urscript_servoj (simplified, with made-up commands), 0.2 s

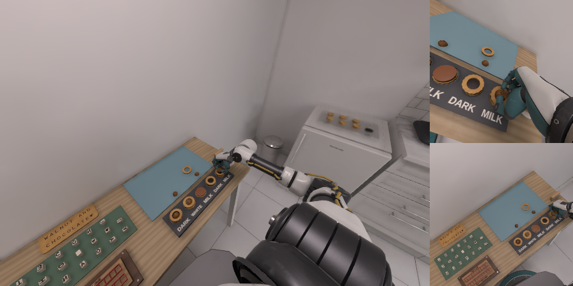R joints -8 56 105 67 -52 5, 425 -400 42, -3 24 -97, 99 16 1, 8, tips 18 30 107, 18 61 108, 6 44 65, -10 42 57, -22 41 52. Torso joints 399. Base. Camera 61 -61 661, 58 -49 -65, -64 -77 0
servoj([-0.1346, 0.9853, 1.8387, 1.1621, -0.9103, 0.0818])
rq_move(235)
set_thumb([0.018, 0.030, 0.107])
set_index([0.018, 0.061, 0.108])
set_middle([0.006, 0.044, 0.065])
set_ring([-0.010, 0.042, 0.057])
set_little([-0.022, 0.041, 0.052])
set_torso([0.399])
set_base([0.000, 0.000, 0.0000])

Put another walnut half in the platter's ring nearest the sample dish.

servoj([-0.1294, 0.9578, 1.8136, 1.1550, -0.9119, 0.0513])
rq_move(255)
set_thumb([0.017, 0.033, 0.105])
set_index([0.019, 0.057, 0.106])
set_middle([0.006, 0.045, 0.065])
set_little([-0.021, 0.041, 0.052])
set_base([0.000, 0.000, -0.0002])
